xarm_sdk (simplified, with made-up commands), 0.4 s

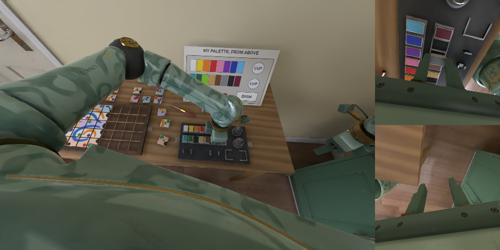R 420 -397 106, 0 -1 -100, 64 -77 1, 44. L 364 -15 47, 0 0 -100, -97 -25 0, 29. Base. Camera 117 20 583, 44 15 -88, 31 -95 0
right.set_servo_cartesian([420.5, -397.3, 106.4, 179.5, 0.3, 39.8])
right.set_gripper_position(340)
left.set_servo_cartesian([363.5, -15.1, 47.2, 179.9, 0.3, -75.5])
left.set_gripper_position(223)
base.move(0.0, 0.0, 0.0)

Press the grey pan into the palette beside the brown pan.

right.set_servo_cartesian([420.4, -397.2, 106.5, 179.5, 0.3, 39.8])
left.set_servo_cartesian([363.8, -14.5, 32.3, 179.9, 0.3, -75.5])
left.set_gripper_position(0)
base.move(0.0, 0.2, 0.0)
